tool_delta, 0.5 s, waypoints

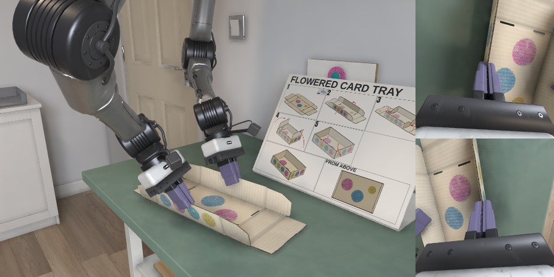R -62 367 707, 54 83 -17, -65 28 -70, 1. L 49 370 825, 28 86 -43, -68 -14 -72, 1. Base. Camera 417, -1 30 95, 100 3 0

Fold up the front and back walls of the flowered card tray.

R484499497495502506529 L495498499496499508499
